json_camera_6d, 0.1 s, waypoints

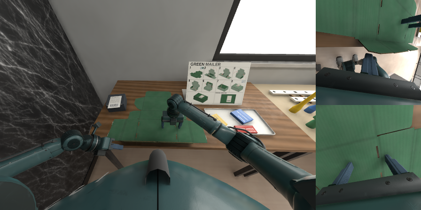R 81 131 645, 0 70 71, 100 2 -1, 90. L -190 214 530, 58 41 70, 81 -28 -51, 0. Base. Head 0 45. Camera 564, 0 -71 -71
{"right": {"position": [0.081, 0.131, 0.645], "rotation": [0.022, -0.710, 0.703, 1.000, 0.017, -0.015], "gripper": 0.090}, "left": {"position": [-0.190, 0.214, 0.530], "rotation": [0.020, -0.867, 0.497, 0.813, -0.276, -0.514], "gripper": 0.000}, "base": [0.000, 0.000, 0.000], "head": [0.000, 0.787]}

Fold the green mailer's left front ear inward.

{"right": {"position": [0.082, 0.142, 0.653], "rotation": [-0.002, -0.710, 0.704, 1.000, 0.005, 0.008], "gripper": 0.090}, "left": {"position": [-0.198, 0.183, 0.548], "rotation": [0.013, -0.865, 0.501, 0.815, -0.280, -0.506], "gripper": 0.000}, "base": [0.000, 0.000, 0.000], "head": [0.001, 0.786]}
